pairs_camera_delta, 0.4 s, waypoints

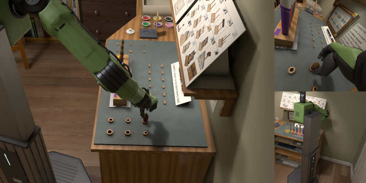R 43 99 1424, -5 72 70, 54 -57 62, 38, tips 15 21 124, 24 73 126, 6 73 126, -10 40 66. Base. Camera 1972, 4 -71 -70

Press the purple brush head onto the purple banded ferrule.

position x=+0 y=+12 z=+12 rotation rx=-0.7 ry=+8.0 rz=+7.9 grip=+1 thumb thumb_x=+0 thumb_y=+0 thumb_z=+0 index index_x=+0 index_y=-1 index_z=-1 middle middle_x=+0 middle_y=+0 middle_z=+0 ring ring_x=+0 ring_y=+0 ring_z=+0 | base forward=+0 left=+0 turn_left=+0.0
